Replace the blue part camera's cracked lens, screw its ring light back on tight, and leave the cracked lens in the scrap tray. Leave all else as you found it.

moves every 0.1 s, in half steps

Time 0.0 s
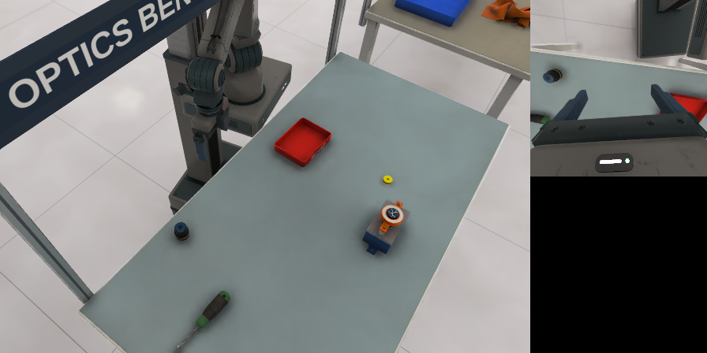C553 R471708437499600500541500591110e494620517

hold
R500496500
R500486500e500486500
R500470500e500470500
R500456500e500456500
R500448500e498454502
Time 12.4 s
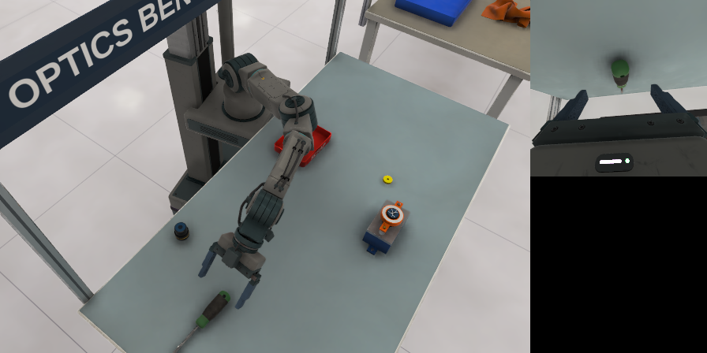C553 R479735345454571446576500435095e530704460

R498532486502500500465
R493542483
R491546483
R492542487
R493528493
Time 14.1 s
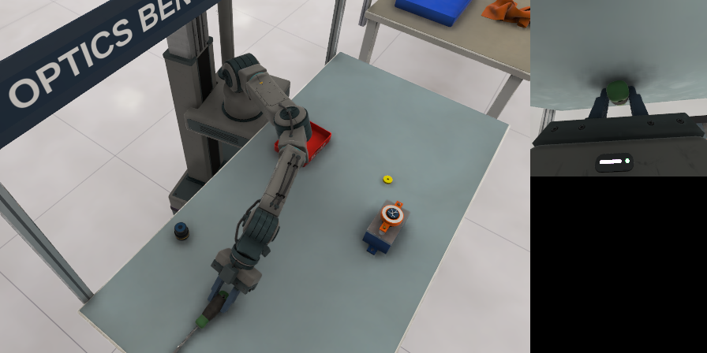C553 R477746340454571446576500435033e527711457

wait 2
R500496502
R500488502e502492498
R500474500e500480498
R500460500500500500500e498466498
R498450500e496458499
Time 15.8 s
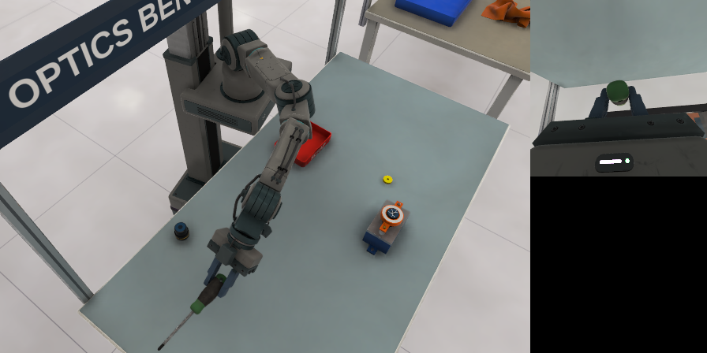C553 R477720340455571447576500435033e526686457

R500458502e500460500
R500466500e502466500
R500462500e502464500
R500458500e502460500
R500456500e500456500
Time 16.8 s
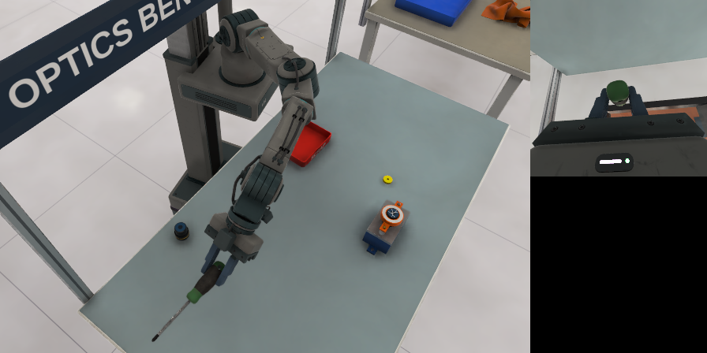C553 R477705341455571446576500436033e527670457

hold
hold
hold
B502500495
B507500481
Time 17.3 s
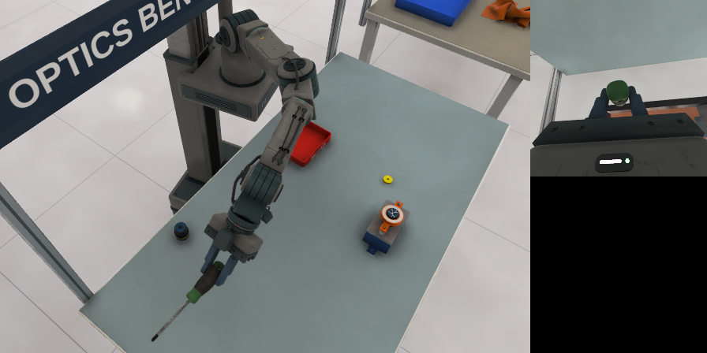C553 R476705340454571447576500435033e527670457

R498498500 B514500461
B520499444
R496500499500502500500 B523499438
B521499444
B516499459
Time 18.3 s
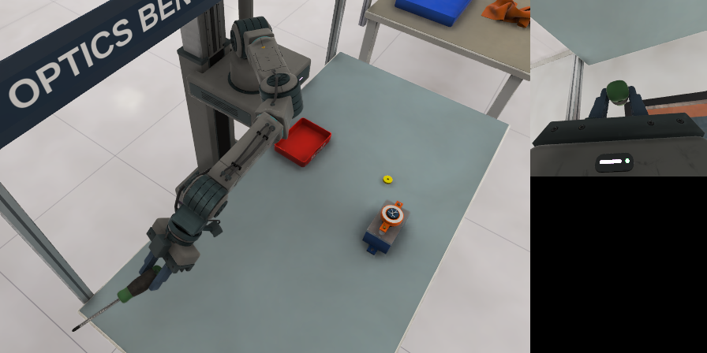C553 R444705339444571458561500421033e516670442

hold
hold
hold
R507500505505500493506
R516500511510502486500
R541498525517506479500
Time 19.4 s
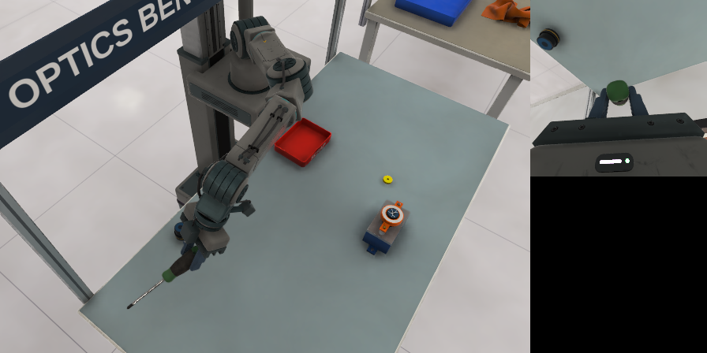C553 R467705352464590477553500415033e522661446

R609500562517514473500
R611498564515512473500
R611498564515512473500e548472532
R610500562515514473500e546476532
R609498562514514473500e544472533
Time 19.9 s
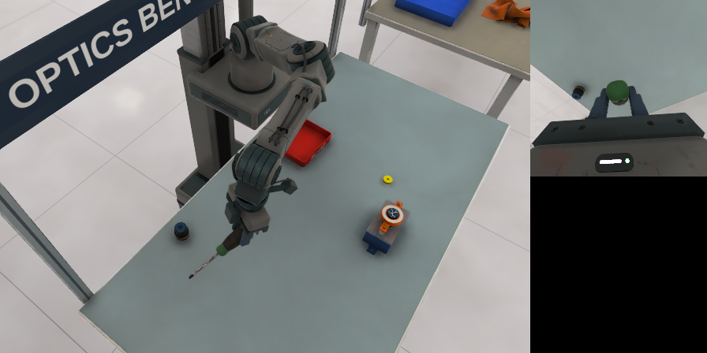C553 R494706367485599493543500410033e534654454

R609498562513514471500e543470537
R611498564511514472500e543470539
R610500562511514472500e540470540
R610498560511512470500e536468542
R608496560511512470500e532468543
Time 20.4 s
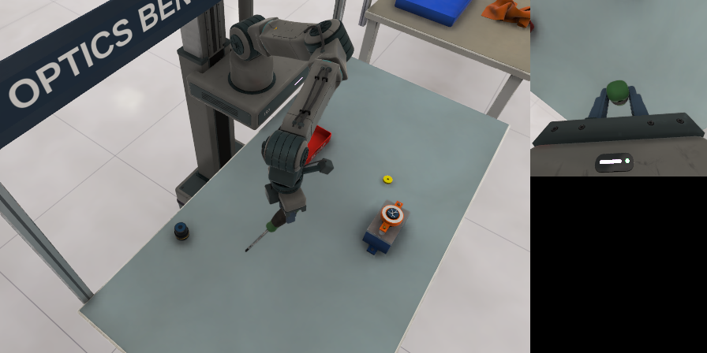C553 R521706383510599503532500405033e545646464

R608496560509512470500e533468547
R608494560509514470500e531468551
R609492562509514470500e529468552
R606492560509514470500e528468554
R608490560507512470500e524466557
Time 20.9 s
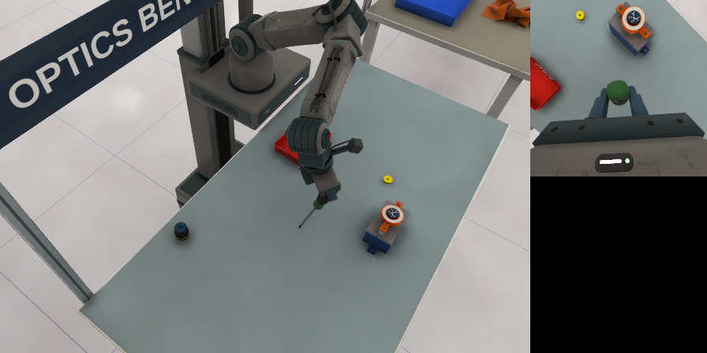C553 R548705398536593508520500402033e552638477

R608488560505512471500e521466559
R606488560505512471500e519466560
R606488558505514469500e517468560
R606492558505514469500e514470558
R606494558503514469500e512474559
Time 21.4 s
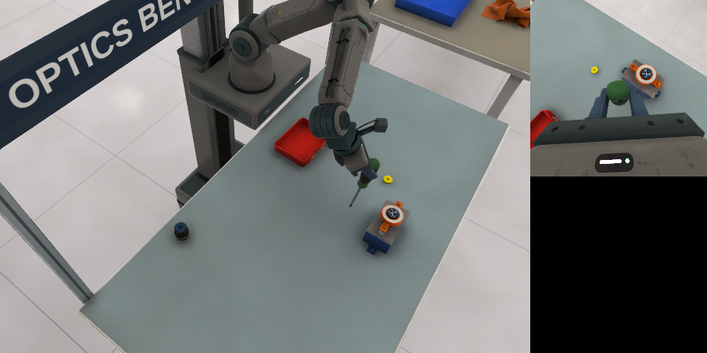C553 R575702412560580505509500400033e557630492

R604496559501512471500e512478559
R602498557501512471500e512482555
R595502554501512473500e510486547
R583506546502510475500e511492539
R559516532499508482500
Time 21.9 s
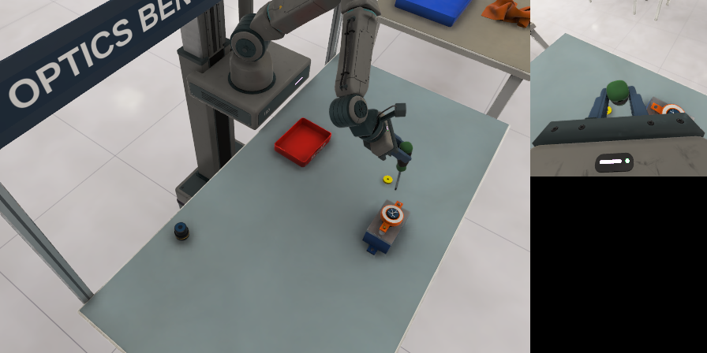C553 R600703426578563499499500400033e560626505

R531526517500504490500
R499530506500502498500
R474528503501500506500
R454526502501500516500
R445524502501500528500
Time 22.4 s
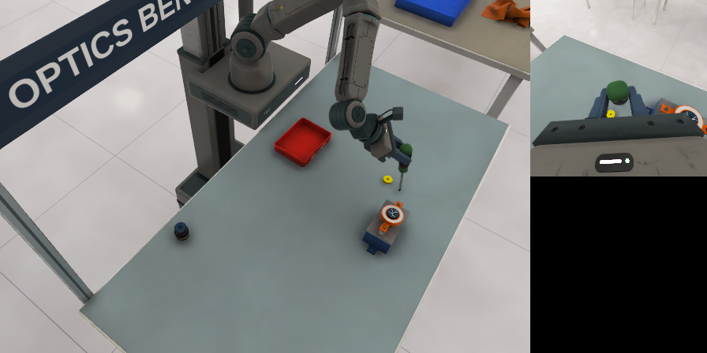C553 R600709429578562498497500400033e561627505

R451526501501500542506e516508524
R468520502501498549500e526516532
R480512502501500542506
R490506500501500530500
R496502501501500516500
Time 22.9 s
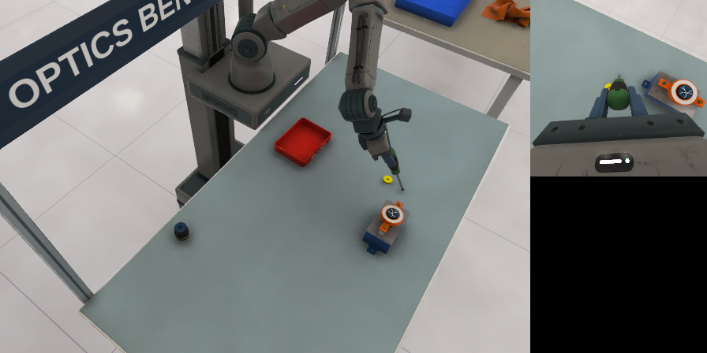C553 R592713429554584498497500400032e566629511

R498502500
hold
hold
hold
hold
hold
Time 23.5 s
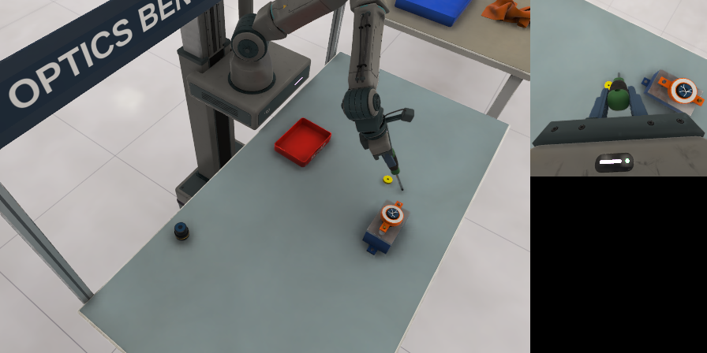C553 R592713429552585498497500400031e566630511

R500502500500500512500
R498502500501500518500
R500502500501500516500
hold
hold
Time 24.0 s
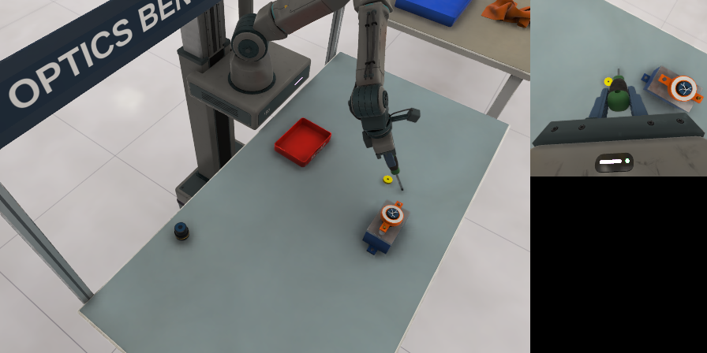C553 R592713429545589499497500400032e568631513

R500502500500500502490
R500500500
R500490500
R500476498
R499450494499504506500e496490513
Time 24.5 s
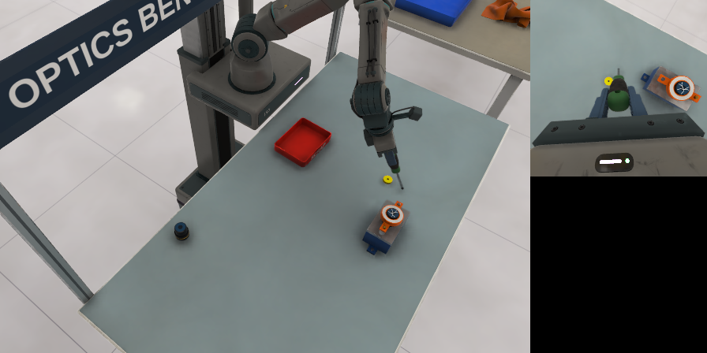C553 R591710429544590499497500400031e567631513

R500426490500510510500e497490517
R501408482501518518500e500494514
R501400473504526524500e502502502
R500400465505530528500e505512485
R501406461505530528500e506520462
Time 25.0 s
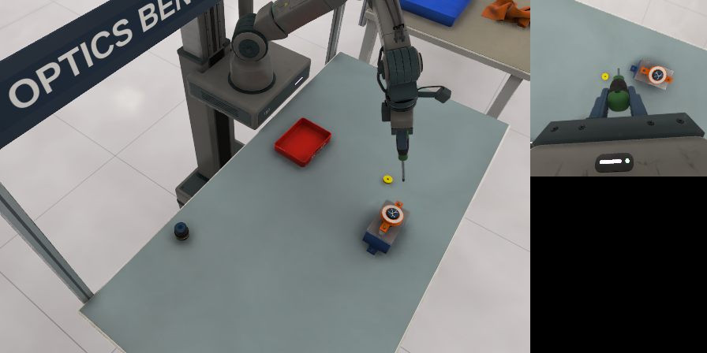C553 R591687423525597494477500403031e567630514

R505426446507530527500e506534432
R510450431509530527500
R514480418510528525500
R512500419510524521500
R508516440507518515500
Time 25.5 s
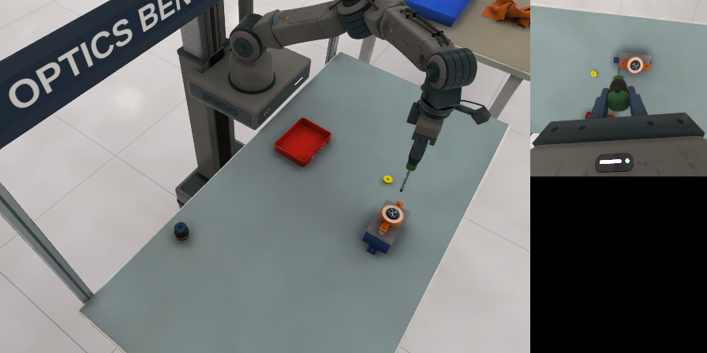C553 R594679405502600499455500411031e566642489

R506524464503510508500
R506522489502504502500
R506516499
hold
hold
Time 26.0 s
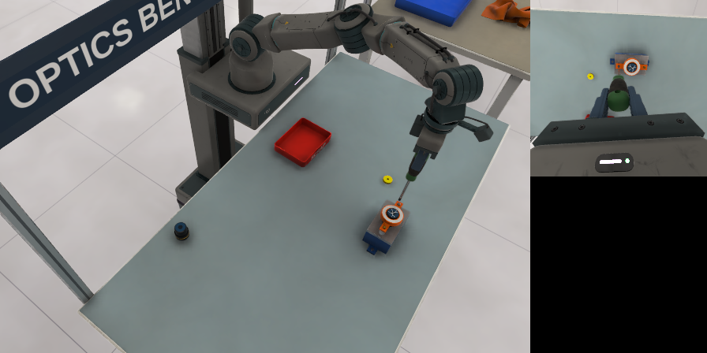C553 R595683402500600500452500412031e564648481

hold
R498498498
hold
R500502498
R503508495
R503512495
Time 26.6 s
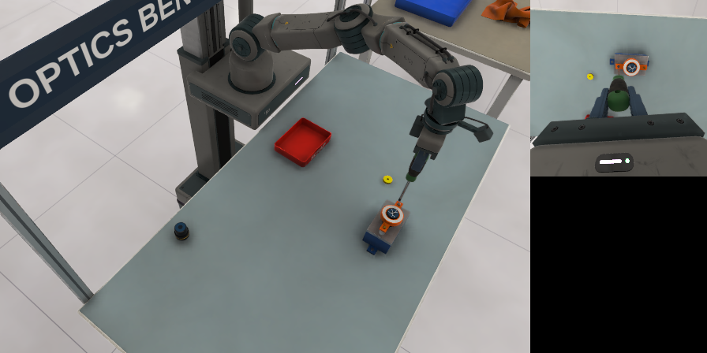C553 R595684402500600500452500412031e564648481

R502514498
R502514500
R502516500
R500514498500488500500
R498508502498466500500
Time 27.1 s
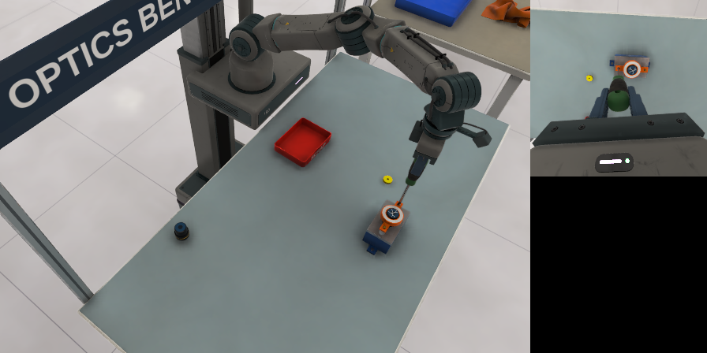C553 R595687402501600500454501411031e564649481

R500506500498436500500
R500506500498410500500e502498502
R500506498500392500500
R500506498500384500500
R500506500498380500500
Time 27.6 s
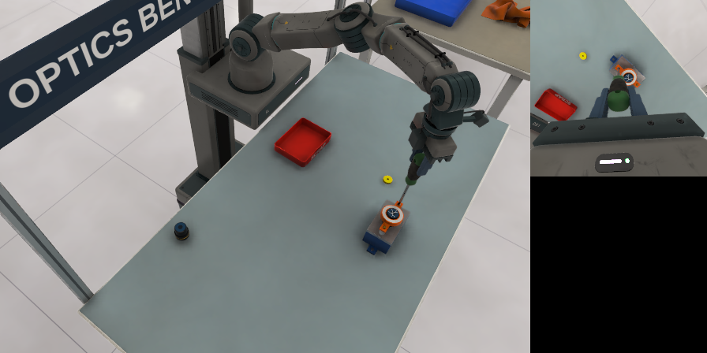C553 R595687402501600500528500404031e564647482

R500506498500378500500e496496499
R500506498500378500500
R500506498500378500500
R500506498500378500500
R500506498500376500500e494498499
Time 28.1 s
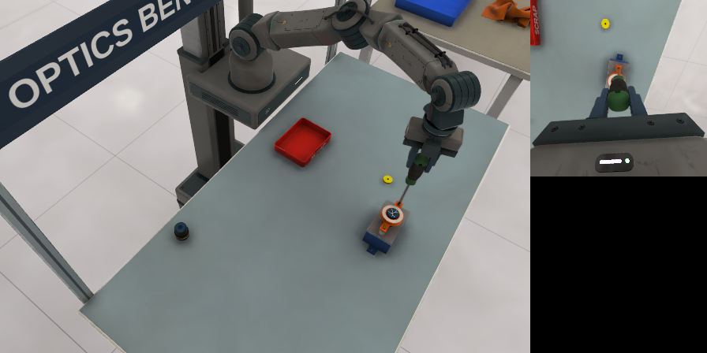C553 R595687402501600500597499475031e562645481

R500506498500376500500
R498506500498378500500
R498506500498378500500
R498506500498378500500
R497504496500378500500e493500495
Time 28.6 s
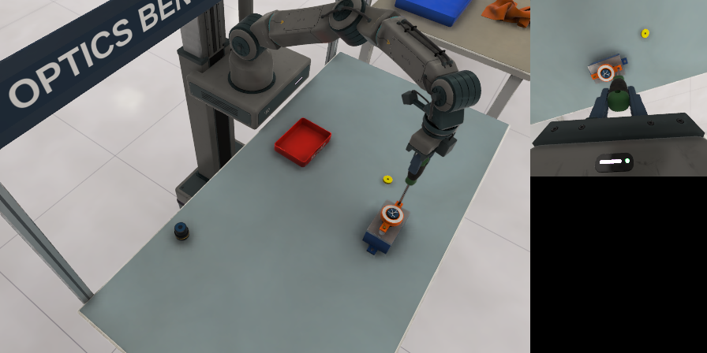C553 R595687402501600500570500572031e560642481

R497504496500378500500
R498504500498378500500
R498504502496376501500
R500504500498376500500
R501504496500378502500
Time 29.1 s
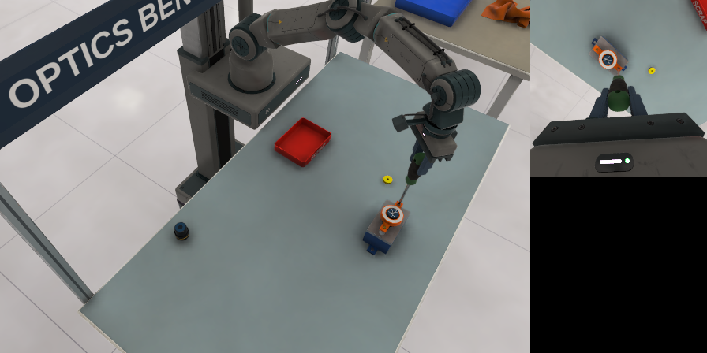C553 R595687402501600500472501596031e557640481

R499504496500380500500e493500493
R496504501498378498500
R496498501498402498500
R502488500498448502500
R500482498500508502500
